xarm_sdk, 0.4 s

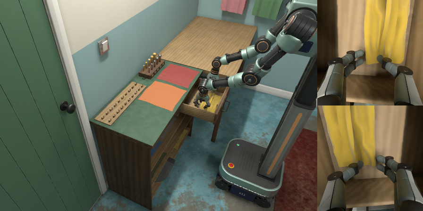R 472 -116 726, 5 14 -99, 100 1 5, 30, tips 0 -24 145, 12 23 147, -12 23 147. L 465 91 726, 5 -28 -96, -100 -2 -5, 30, tips 0 24 145, 12 -23 147, -12 -23 147. Base. Camera 162 1356 1828, 34 -67 -66, -89 -46 1
right.set_servo_cartesian([472.5, -115.9, 725.7, 177.1, -7.9, 91.0])
right.set_gripper_position(202)
right.move_thumb(0.0, -24.1, 145.3)
right.move_index(11.5, 23.1, 146.7)
right.move_middle(-11.5, 22.9, 146.7)
left.set_servo_cartesian([465.0, 90.7, 725.9, -177.1, -16.0, -89.4])
left.set_gripper_position(202)
left.move_thumb(0.0, 24.2, 145.3)
left.move_index(11.5, -23.0, 146.6)
left.move_middle(-11.5, -22.8, 146.7)
base.move(0.0, 0.0, 0.0)

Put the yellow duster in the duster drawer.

right.set_servo_cartesian([472.3, -115.5, 720.9, 177.1, -7.9, 91.0])
right.set_gripper_position(201)
right.move_thumb(0.0, -23.3, 145.3)
right.move_index(11.5, 23.3, 146.7)
right.move_middle(-11.5, 22.2, 146.6)
left.set_servo_cartesian([465.8, 90.8, 720.4, -177.0, -16.0, -89.4])
left.set_gripper_position(201)
left.move_thumb(0.0, 23.4, 145.3)
left.move_index(11.5, -23.2, 146.6)
left.move_middle(-11.5, -23.0, 146.7)
base.move(0.1, 0.2, 0.0)
